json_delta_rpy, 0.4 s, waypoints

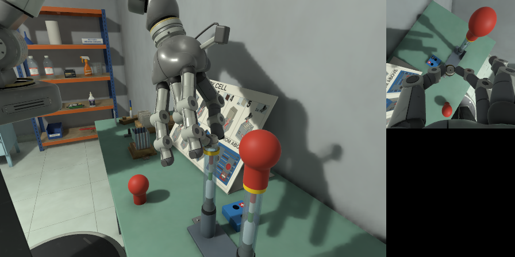R 155 -607 248, -3 -50 -87, -100 -1 4, 19, tips 0 -23 176, 30 95 176, 0 20 178, -30 94 176. Base. Camera -170 -787 400, 77 52 -37, 56 -83 1

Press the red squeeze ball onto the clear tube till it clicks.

{"arm": {"position": {"x": 0.2, "y": -0.4, "z": 18.1}, "grip": 0.29, "thumb": {"thumb_x": 0.0, "thumb_y": -12.0, "thumb_z": 0.0}, "index": {"index_x": 0.0, "index_y": 20.9, "index_z": -12.5}, "middle": {"middle_x": 0.0, "middle_y": 12.6, "middle_z": 0.0}, "ring": {"ring_x": 0.0, "ring_y": 21.6, "ring_z": -11.5}}, "base": {"forward": 0.1, "left": 0.0, "turn_left": 0.0}}
